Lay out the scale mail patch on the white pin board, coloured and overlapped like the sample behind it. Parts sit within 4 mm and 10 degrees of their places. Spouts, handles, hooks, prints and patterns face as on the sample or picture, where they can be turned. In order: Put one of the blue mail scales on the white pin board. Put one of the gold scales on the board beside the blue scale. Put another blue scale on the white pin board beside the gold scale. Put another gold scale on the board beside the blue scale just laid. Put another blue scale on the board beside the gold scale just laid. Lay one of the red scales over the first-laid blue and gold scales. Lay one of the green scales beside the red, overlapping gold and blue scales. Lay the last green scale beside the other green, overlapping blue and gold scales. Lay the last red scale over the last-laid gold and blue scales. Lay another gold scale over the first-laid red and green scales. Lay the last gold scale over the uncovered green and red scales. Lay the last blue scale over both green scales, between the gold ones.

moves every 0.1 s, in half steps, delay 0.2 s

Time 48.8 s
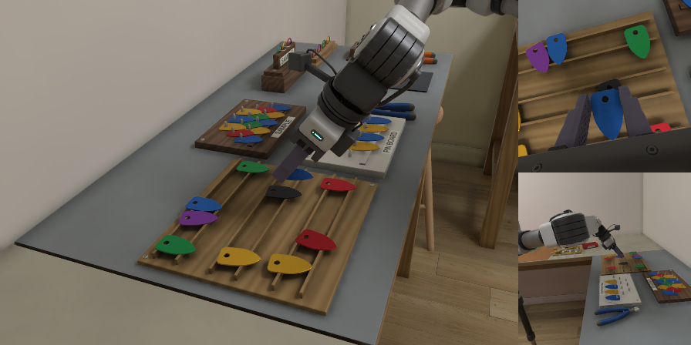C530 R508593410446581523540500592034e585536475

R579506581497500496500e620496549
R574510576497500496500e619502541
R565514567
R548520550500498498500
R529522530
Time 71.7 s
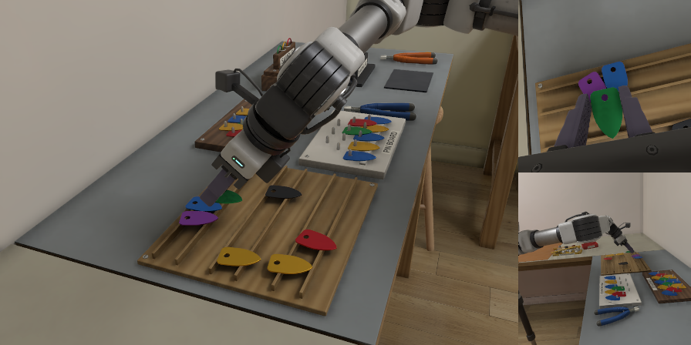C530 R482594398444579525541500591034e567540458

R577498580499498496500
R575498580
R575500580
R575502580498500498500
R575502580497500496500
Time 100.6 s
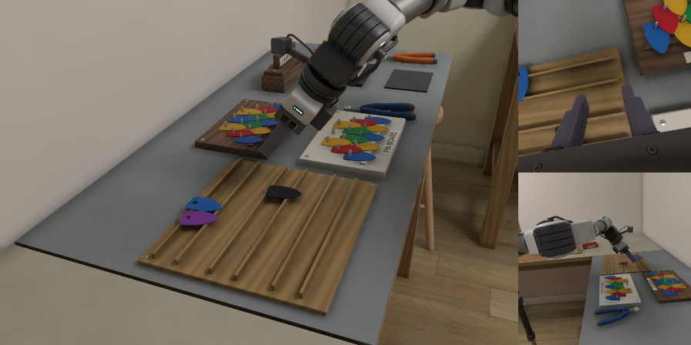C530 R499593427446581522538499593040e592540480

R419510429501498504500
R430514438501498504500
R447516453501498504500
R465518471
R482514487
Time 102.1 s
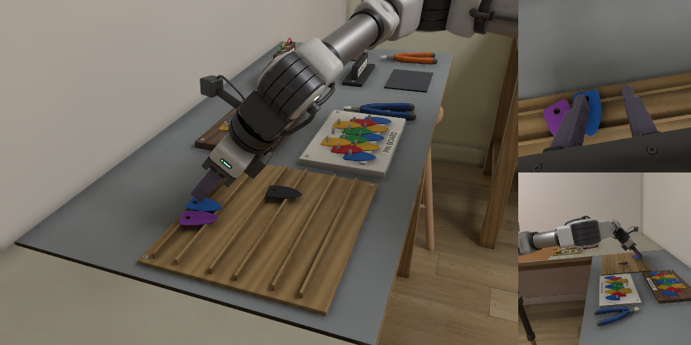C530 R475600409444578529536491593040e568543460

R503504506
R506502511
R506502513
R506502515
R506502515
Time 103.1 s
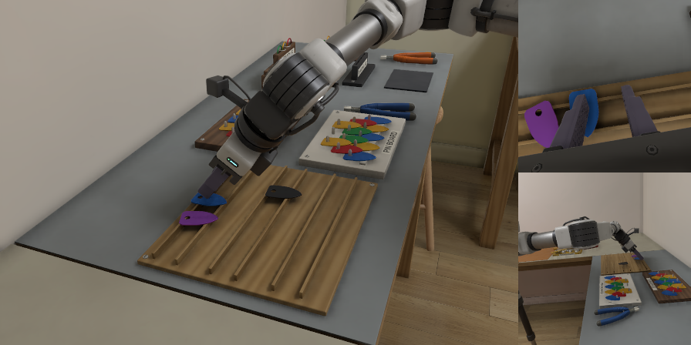C530 R477601413445578530536490593040e570543463

R485488466485500506500
R494496485
R500500498
hold
R498498502500502500500
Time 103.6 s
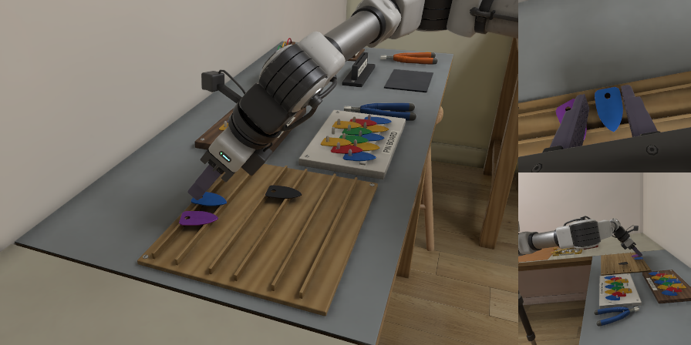C530 R475598407442578523536499593040e569543461

R491494505498512500500
R483492509498522498500
R483498507498524498500
R487506506500520500500
R493508505
R496504503500504500500
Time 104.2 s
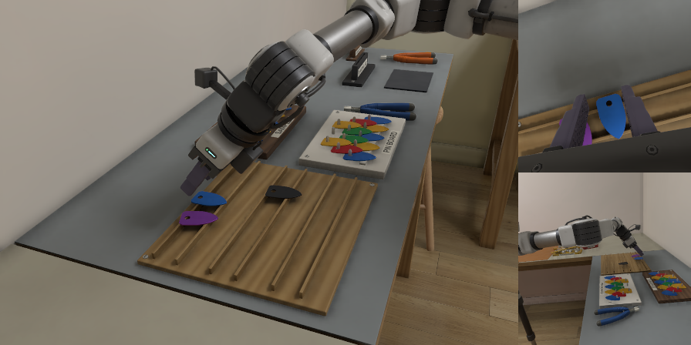C530 R472597408446579529547500588040e566543458

R500500500
hold
R502498500500498500500
R509494495502490500500
R517490491502480500500
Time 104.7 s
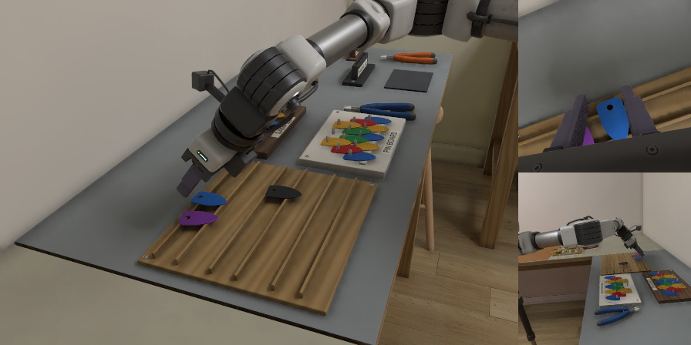C530 R471598409447579531552501586040e565544456

R517496491500478500500
R513506492500482500500
R507510495500490500500
hold
hold
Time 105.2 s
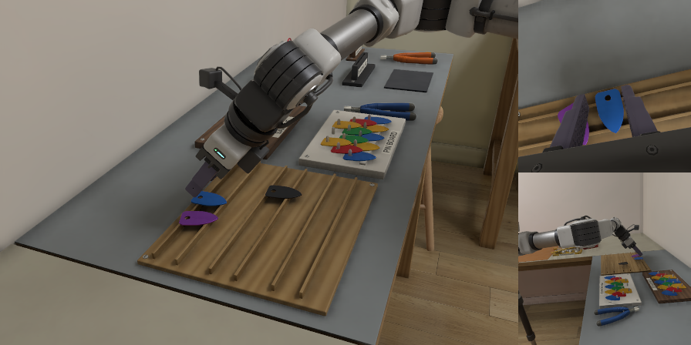C530 R474597407443579524539500592040e568543460

hold
R509506523510500497500
R517512544517498493500
R513514536515498494500
R506514513
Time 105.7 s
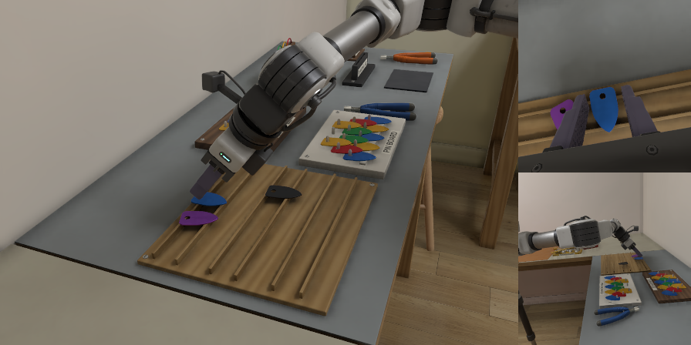C530 R476599410444578527537495593040e569543461

R500512500504500497500
R500508500
R503504506
R506504513
R507504519
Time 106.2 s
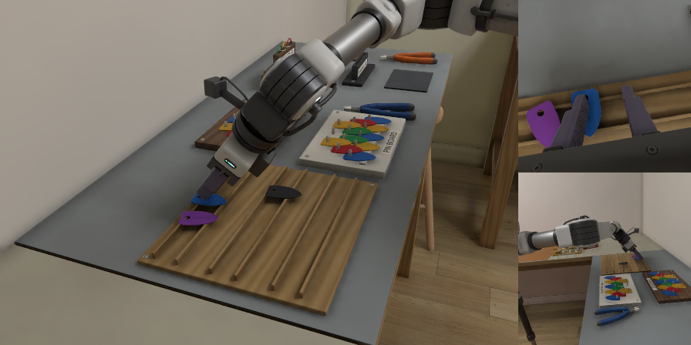C530 R477601413446578531537489592040e569542462

R507504519
R507504519
R507504519
R506498513
R500492502498500500500
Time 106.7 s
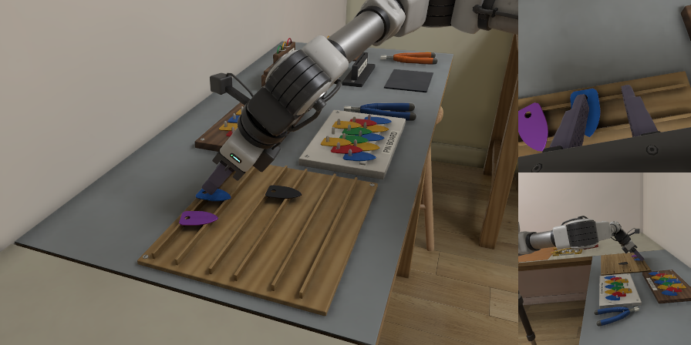C530 R479601417445578530536490593040e572542465

R489484477488500504500
R482482458481500509500
R487488466485500506500
R494496485
hold
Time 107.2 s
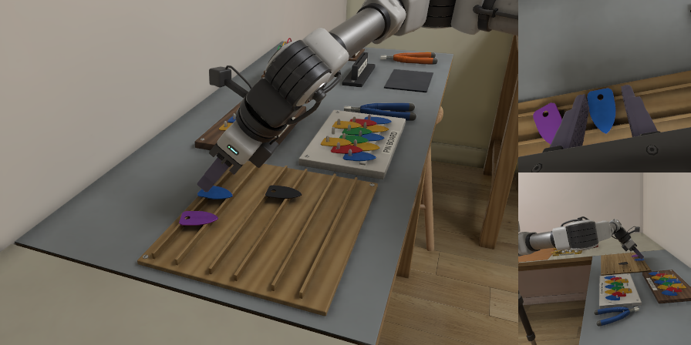C530 R477598413443579524537499593040e573543465

hold
R500510500500502500500
R498518498
R498520498502502500500
R500516498
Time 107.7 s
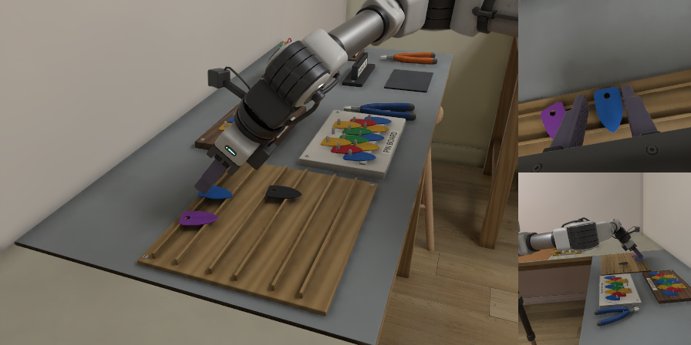C530 R476599412443579523538500593040e572544465

R500512500
R500508500
R500506500
hold
hold
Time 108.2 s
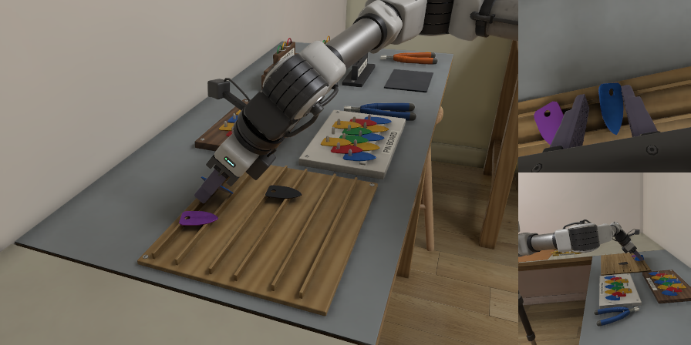C530 R476602411443579524538499593040e571546464

hold
R500500500500500500491
hold
hold
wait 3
R500496500
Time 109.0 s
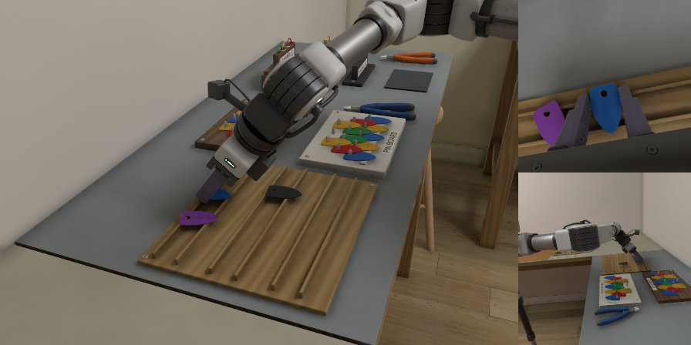C530 R476603411443579524538499593033e571546464

R500488500500500500496
R505478505
R514470514
R531468530498500498500
R549470545
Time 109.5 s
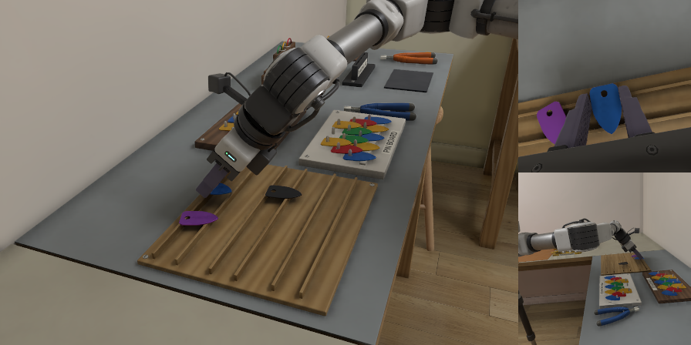C530 R477600412443579524538499593033e571545464

R565478557
R574484564500500498500
R577488567499500496500
R577492569e589484552
R575494570497502496500
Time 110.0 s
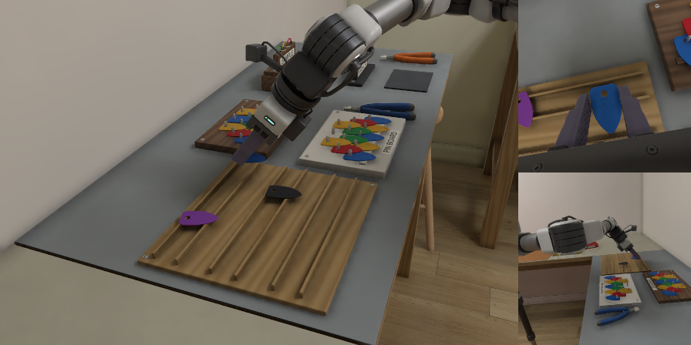C530 R492593425444580523538500593033e586541476

R577498569497502496500
R577500569
R577502567499500496500
R577504567
R577508569499500496500
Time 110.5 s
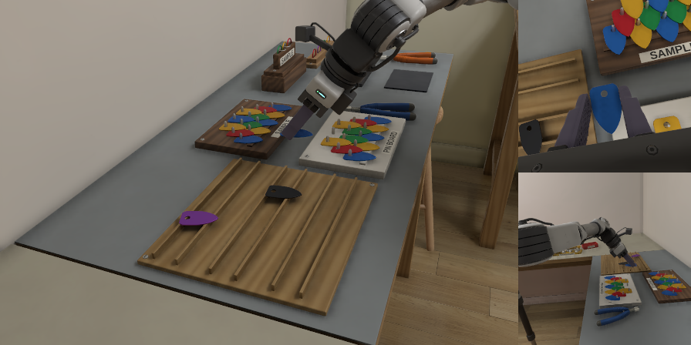C530 R512592444446581522538500592033e610539488

R570512564497500496500
R561516554
R544518540
R528520526
R514516514500500498500
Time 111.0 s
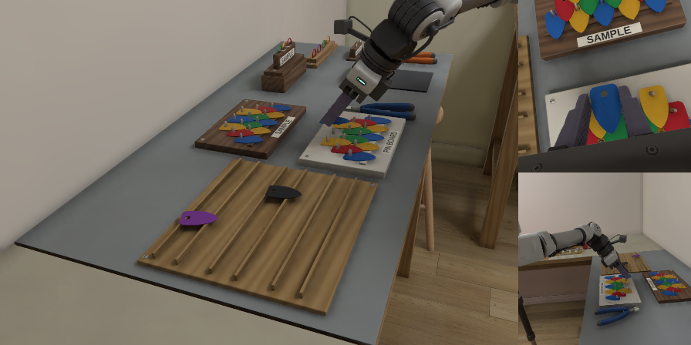C530 R530595460448583521538501592033e637541493

hold
hold
hold
R500506500502502500500
R500512502
R500518500500502500500
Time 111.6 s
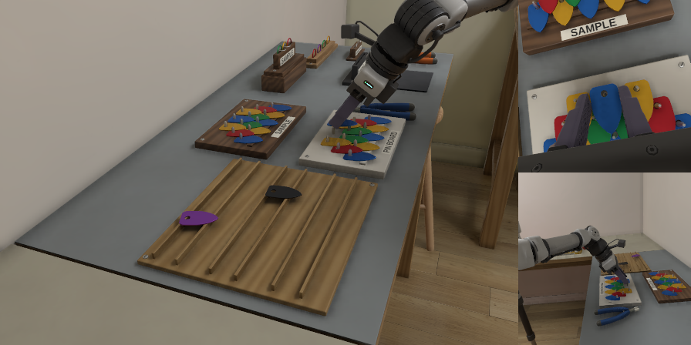C530 R533598462449583521538500592033e643542493

R500518500
R500514500
R500510500
hold
hold
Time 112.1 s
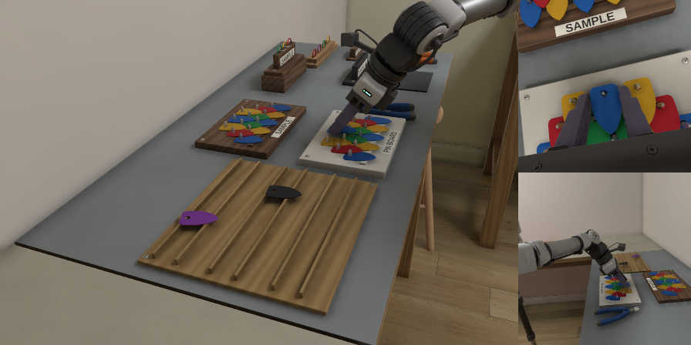C530 R533602462449583522540500592033e642544493

hold
R500500500500500500510
R500500500500500500507
hold
hold
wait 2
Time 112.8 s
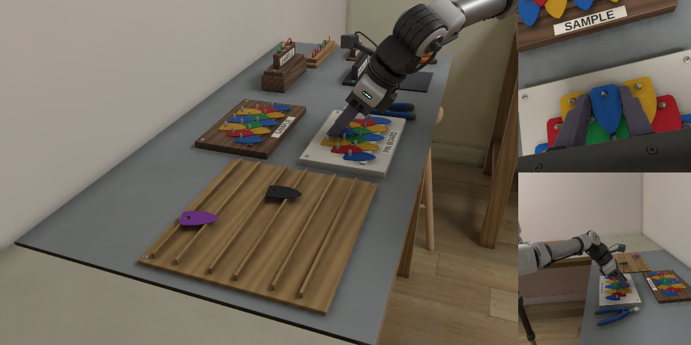C530 R533602462449583522540500592041e642545493

R500496500e502490500
R502488500
R502474500
R502458500
R502438500
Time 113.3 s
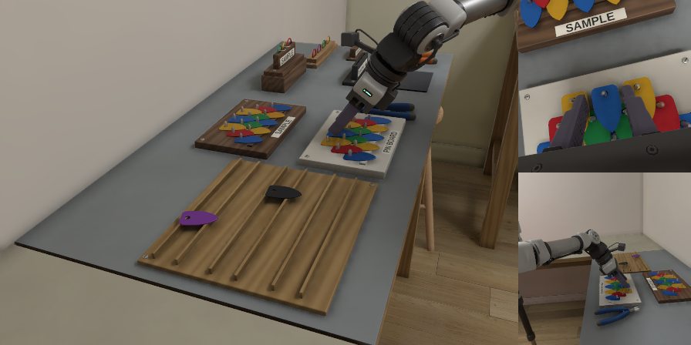C530 R533601462449583522540500592040e642543493

R504418497
R506408497
R508412497
R508430497
R508450497
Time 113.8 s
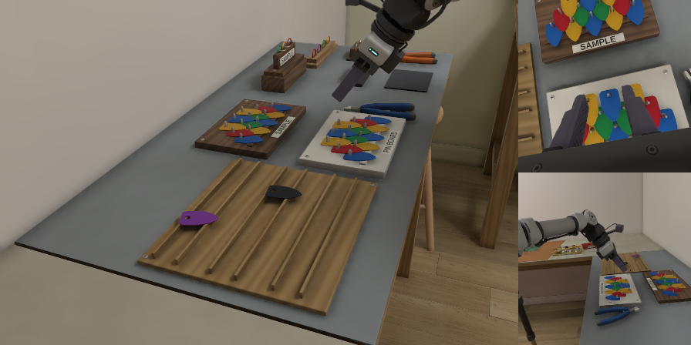C530 R534581462449583522540500592040e644534492

R506472497
hold
R500498500
hold
hold
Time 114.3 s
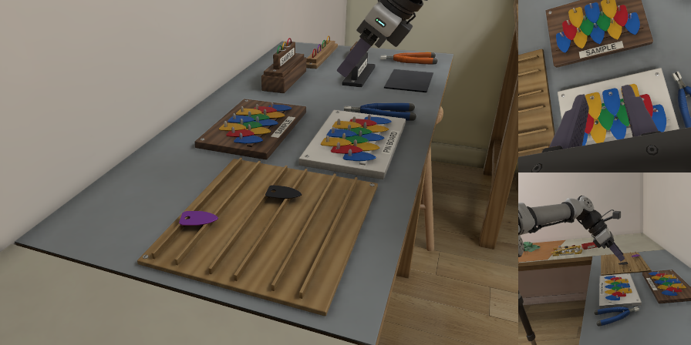C530 R535572461449583522540500592040e646529490

hold
hold
hold
hold
hold
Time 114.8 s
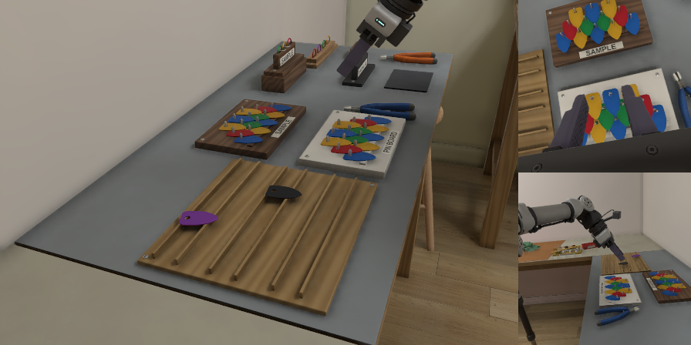C530 R535572461449583522540500592040e646529490

hold
hold
hold
hold
hold
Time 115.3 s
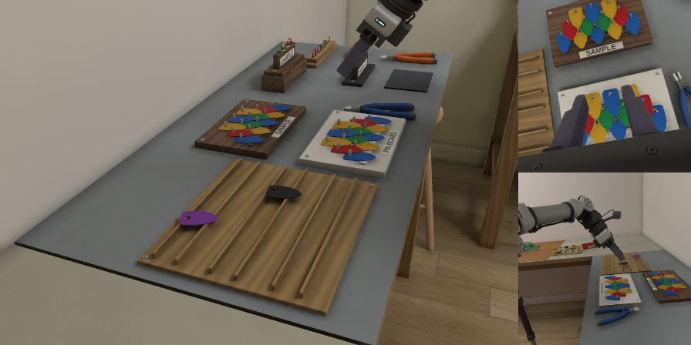C530 R535572461449583522540500592040e646529490

done
